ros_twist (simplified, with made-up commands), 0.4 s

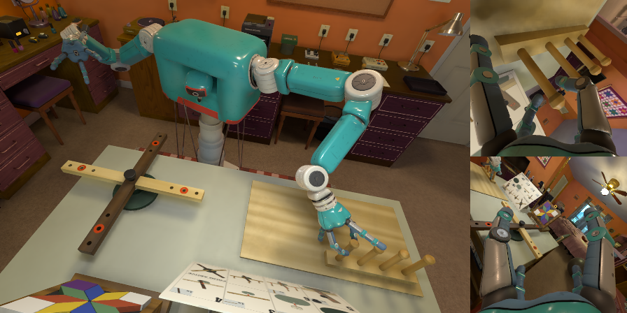R 372 -311 1114, 57 82 -7, 82 -57 -8, 126, tips 0 -73 123, 72 0 123, 0 72 123, -72 0 123. L 404 714 919, 26 77 -58, -94 33 1, 32, tips 0 23 123, 96 0 108, 0 -23 123, -94 0 110. Base. Camera 802 525 1510, -63 -29 -72, -49 87 8

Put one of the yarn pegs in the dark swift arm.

right_twist: {linear: {x: 0.000, y: 0.000, z: 0.000}, angular: {x: 0.00, y: 0.00, z: 0.00}}
right_gripper: {position: 0.126}
right_thumb: {thumb_x: 0.000, thumb_y: 0.000, thumb_z: 0.000}
right_index: {index_x: 0.000, index_y: 0.000, index_z: 0.000}
right_middle: {middle_x: 0.000, middle_y: 0.000, middle_z: 0.000}
right_ring: {ring_x: 0.000, ring_y: 0.000, ring_z: 0.000}
left_twist: {linear: {x: 0.000, y: 0.001, z: 0.000}, angular: {x: 0.00, y: 0.00, z: 0.00}}
left_gripper: {position: 0.016}
left_thumb: {thumb_x: 0.000, thumb_y: -0.024, thumb_z: 0.000}
left_index: {index_x: 0.000, index_y: 0.000, index_z: 0.000}
left_middle: {middle_x: 0.000, middle_y: 0.023, middle_z: 0.001}
left_ring: {ring_x: 0.000, ring_y: 0.000, ring_z: 0.000}
cmd_vel: {linear: {x: 0.000, y: 0.000}, angular: {z: 0.000}}
